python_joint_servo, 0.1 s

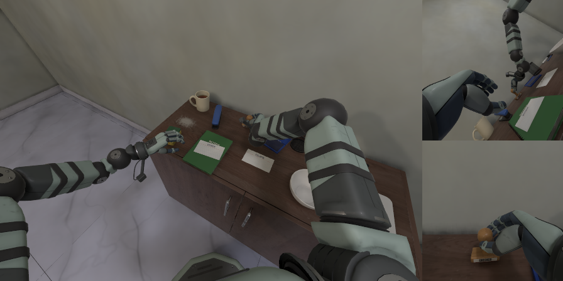R joints 107 25 19 82 25 51 51, 685 -366 843, 81 11 -58, 32 -91 28, 23, tips 13 19 105, 18 57 106, 3 52 105, -10 48 102. L joints 100 27 30 85 -58 -16 -77, 536 3 917, 18 -77 -61, -16 59 -79, 30, tips 12 -18 105, 18 -60 105, 3 -61 105, -11 -61 102. Torso joints 665. Camera 131 -19 1395, 63 -16 -76, -24 -97 0
right.servo_j([1.859, 0.442, 0.336, 1.426, 0.436, 0.885, 0.888])
right.gripper.move(0.023)
right.move_thumb(0.013, 0.019, 0.105)
right.move_index(0.018, 0.057, 0.106)
right.move_middle(0.003, 0.052, 0.105)
right.move_ring(-0.010, 0.048, 0.102)
left.servo_j([1.744, 0.478, 0.519, 1.489, -1.013, -0.284, -1.338])
left.gripper.move(0.030)
left.move_thumb(0.012, -0.018, 0.105)
left.move_index(0.018, -0.060, 0.105)
left.move_middle(0.003, -0.061, 0.105)
left.move_ring(-0.011, -0.061, 0.102)
torso.move(0.665)

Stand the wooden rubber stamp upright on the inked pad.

right.gripper.move(0.008)
right.move_thumb(0.014, 0.029, 0.103)
right.move_index(0.017, 0.049, 0.104)
right.move_middle(0.003, 0.050, 0.104)
right.move_ring(-0.010, 0.049, 0.102)
left.gripper.move(0.031)
left.move_index(0.017, -0.061, 0.105)
